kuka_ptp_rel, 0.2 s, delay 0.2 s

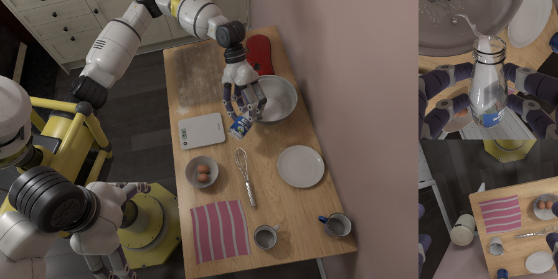R joints 145 28 -99 99 -40 99 149, 468 -130 1255, 0 0 -100, -21 98 0, 202, tips 29 -117 235, 29 116 235, -29 116 235, -29 -116 235. L joints 123 76 -114 109 -59 63 -5, 670 443 958, 28 -55 -79, 76 -37 53, 41, tips 30 33 233, 29 -33 233, -29 -43 234, -29 43 234. Torso joints 491. Camera 814 -168 2014, -23 40 -89, 96 25 -14

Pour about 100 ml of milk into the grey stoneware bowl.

R: PTP_REL {A1 -0.01, A2 -0.11, A3 0.00, A4 -0.08, A5 0.01, A6 0.01, A7 0.01}
L: PTP_REL {A1 1.94, A2 -1.18, A3 -0.43, A4 3.58, A5 -8.05, A6 1.49, A7 4.59}
L: GRIP(26.4)
